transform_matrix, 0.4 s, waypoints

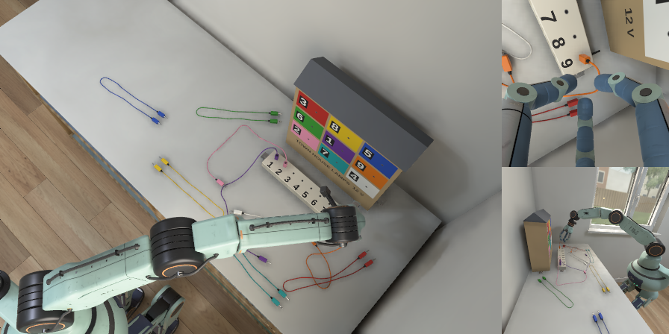R 565 -466 121, 40 -7 -92, 52 -81 28, 22, tips 0 -19 147, 16 10 147, -17 9 147. Base. Camera 143 -432 1284, 31 21 -92, 58 -81 1
matrix: 0.758 0.516 0.398 0.565 0.585 -0.808 -0.066 -0.466 0.288 0.283 -0.915 0.121; gripper: 0.022; thumb: 0.000 -0.019 0.147; index: 0.016 0.010 0.147; middle: -0.017 0.009 0.147
base: 0.000 0.000 0.000

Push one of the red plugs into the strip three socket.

matrix: 0.855 0.080 0.513 0.544 0.108 -0.994 -0.025 -0.481 0.508 0.077 -0.858 0.120; thumb: 0.000 -0.019 0.146; index: 0.017 0.010 0.146; middle: -0.016 0.010 0.146
